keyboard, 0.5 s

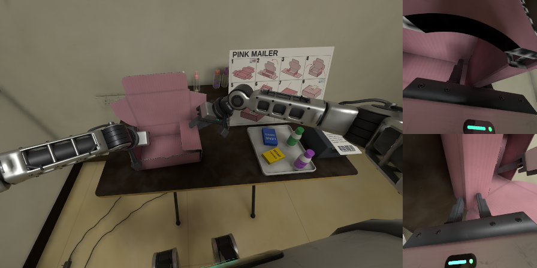R -20 427 403, -63 75 18, -76 -56 -35, 30. L -241 488 372, -9 82 57, -99 1 -17, 30. Base. Head -12 50. Camera 510, 0 76 64, 100 0 0

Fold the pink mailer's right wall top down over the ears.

R> a7 f11 s2 i4 e4 l9 x1
